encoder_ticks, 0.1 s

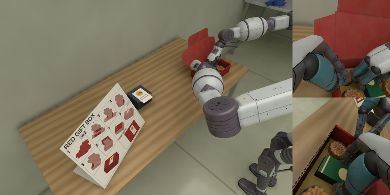R joints 86 34 -85 88 96 -51 -46, 687 2 825, 0 0 -100, 1 100 0, 44, tips 22 26 153, 29 90 154, 6 90 154. L joints 78 58 -85 109 42 -23 86, 689 116 882, 1 -67 -74, -100 0 -1, 0, tips 21 -50 153, 30 -65 155, 6 -61 152. Torso joints 499. Base. Camera 144 1055 1697, 54 -43 -72, -65 -76 -4
3022,2433,1076,3048,3137,1467,1525,44,22,26,153,29,90,154,6,90,154,2939,2709,1083,3286,2524,1785,3021,0,21,-50,153,30,-65,155,6,-61,152,499,0,0,2048

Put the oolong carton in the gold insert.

3024,2427,1075,3044,3134,1465,1531,29,24,44,150,30,79,152,6,86,153,2937,2708,1080,3282,2526,1787,3020,0,21,-53,152,30,-63,154,6,-63,154,498,0,0,2048
